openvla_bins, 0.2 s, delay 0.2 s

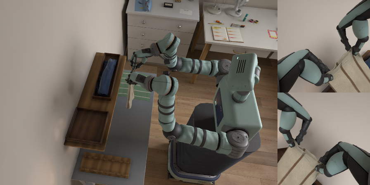R -26 -123 981, -48 66 58, -87 -25 -44, 0, tips 14 27 104, 18 37 104, 6 38 106. L -38 -51 931, -41 19 89, 82 50 27, 0, tips 13 -23 105, 17 -35 103, 4 -35 104. Base. Camera 2111, 4 -55 -83

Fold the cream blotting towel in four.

128 128 128 128 128 128 0 128 128 128 128 128 128 128 128 128 128 128 128 128 128 128 0 128 130 128 128 127 129 128 127 128 128 128 128
